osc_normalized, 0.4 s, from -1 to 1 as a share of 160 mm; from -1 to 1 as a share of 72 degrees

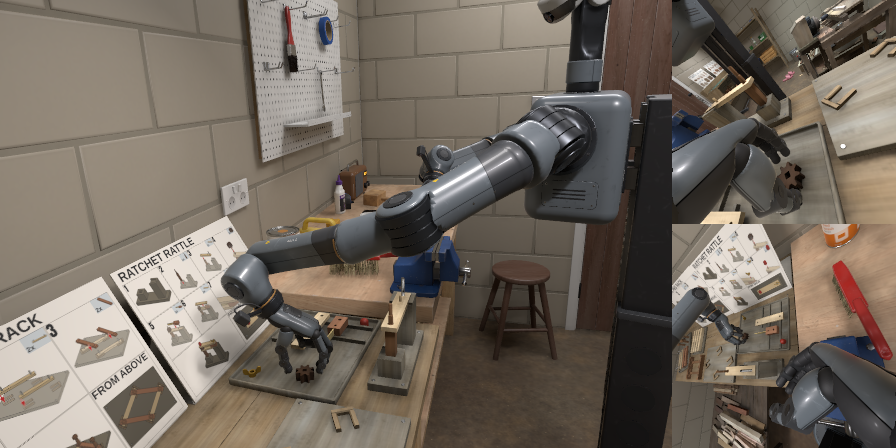R 367 31 210, -60 74 -29, 64 23 -73, 23, tips 17 27 123, 25 67 125, 6 67 124, -14 67 121. L 478 453 -1, -1 0 -100, 82 57 0, 47, tips 17 -15 123, 26 -78 125, 6 -79 125, -13 -40 67. Base. Camera -35 1103 538, 52 -81 -28, -85 -53 -5

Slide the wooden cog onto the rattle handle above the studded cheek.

[0.000, 0.000, 0.000, 0.000, 0.000, 0.000, 0.51, 0.000, 0.000, 0.000, 0.000, 0.000, 0.000, 0.000, 0.000, 0.000, 0.000, 0.000, 0.000, -0.006, -0.001, -0.066, -0.001, 0.001, -0.006, 0.01, 0.000, 0.000, 0.000, 0.000, 0.000, 0.000, 0.000, 0.000, 0.000, 0.000, 0.000, 0.000, 0.000, 0.000, 0.000]
